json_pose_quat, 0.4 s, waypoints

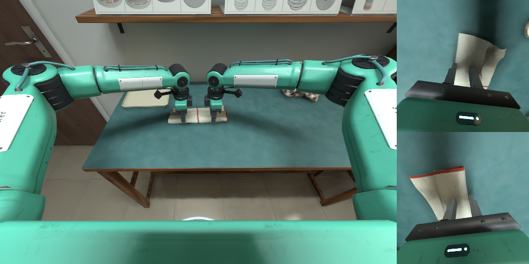R 624 -72 810, 1 0 -100, -100 -2 -1, 30. L 621 70 809, 1 -1 -100, 100 3 1, 30. Base. Head 0 50. Camera 132 0 1285, 64 0 -77, 0 -100 0
{"right": {"position": [0.624, -0.072, 0.810], "rotation": [0.003, -0.714, 0.700, -0.001], "gripper": 0.030}, "left": {"position": [0.621, 0.070, 0.809], "rotation": [0.007, 0.697, 0.717, 0.002], "gripper": 0.030}, "base": [0.000, 0.000, 0.000], "head": [-0.002, 0.874]}

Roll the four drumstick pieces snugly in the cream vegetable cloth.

{"right": {"position": [0.635, -0.073, 0.808], "rotation": [0.001, -0.714, 0.700, 0.000]}, "left": {"position": [0.633, 0.070, 0.808], "rotation": [0.005, 0.697, 0.717, 0.000]}, "head": [-0.002, 0.871]}
